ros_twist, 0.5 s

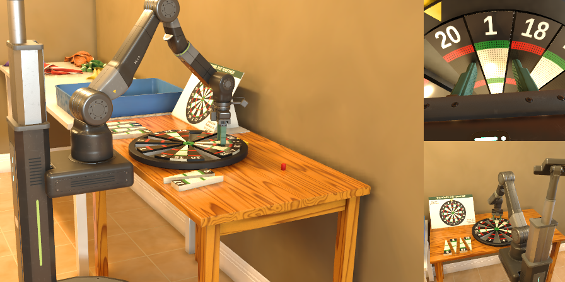R 584 3 49, 0 0 -100, -30 -95 0, 55. Base. Camera -535 -2010 700, 45 85 -28, 88 -47 2

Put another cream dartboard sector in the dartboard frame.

twist: {linear: {x: -0.075, y: -0.086, z: 0.052}, angular: {x: 0.00, y: 0.01, z: 0.08}}
gripper: {position: 0.055}
cmd_vel: {linear: {x: 0.000, y: 0.000}, angular: {z: 0.000}}
